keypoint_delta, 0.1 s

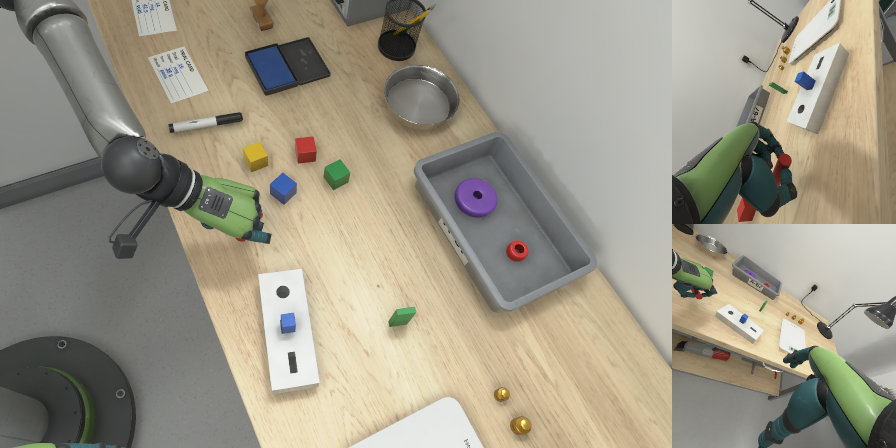R -212 578 9, 0 100 0, 98 0 18, 96, tips 15 -12 123, 24 105 124, 6 106 125, -10 40 66, -21 39 60. L -71 761 363, 21 95 24, -93 12 35, 6, tips 18 -31 106, 18 -61 109, 6 -44 63, -10 -42 56, -22 -42 51. Camera 814, 9 89 45, 100 -10 0

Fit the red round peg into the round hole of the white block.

R500500500t500500500i500500500m499500500r500500501l501500500 L505490516498507465487508473t500496498i501508496m500500500r500500500l501500501
